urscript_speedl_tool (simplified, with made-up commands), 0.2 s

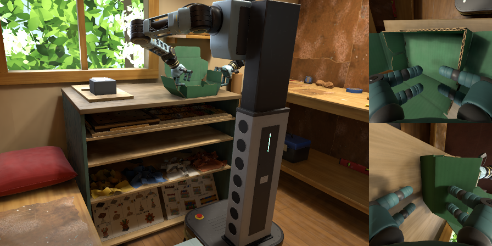R 216 254 1770, -68 55 -49, -44 -84 -32, 60, tips 19 -38 120, 19 38 120, -19 38 120, -19 -37 120. L 16 260 1627, 47 80 36, -65 60 -47, 24, tips 19 20 109, 19 -20 109, -19 -20 109, -19 21 109. Base. Camera 1180, 1 29 96, 100 -4 0

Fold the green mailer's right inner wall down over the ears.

right: speedl(in_tool([0.002, 0.071, 0.134, 0.14, 0.01, 0.00]), a=5)
right: rq_move(126)
right: set_thumb([0.000, 0.014, -0.001])
right: set_index([0.000, -0.017, -0.002])
right: set_middle([0.000, -0.015, -0.003])
right: set_ring([0.000, 0.013, -0.003])
left: speedl(in_tool([0.000, 0.000, 0.000, 0.00, 0.00, 0.00]), a=5)
left: rq_move(192)
left: set_thumb([0.000, 0.000, 0.000])
left: set_index([0.000, 0.000, 0.000])
left: set_middle([0.000, 0.000, 0.000])
left: set_ring([0.000, 0.000, 0.000])
set_base([0.000, 0.000, 0.00])
